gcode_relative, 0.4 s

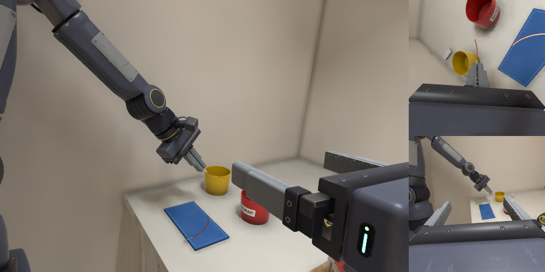R 451 -72 288, -6 99 -10, 100 6 -2, 110. L 515 335 113, 64 3 -77, -69 -43 -58, 2. Camera 277 -252 384, 37 88 -28, 93 -37 6

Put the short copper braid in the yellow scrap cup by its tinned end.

T1 G91 G1 X0.3 Y0.2 Z-0.1
T2 G91 G1 X35.2 Y32.5 Z13.8 A17.2 B7.9 C-18.5 S0.0
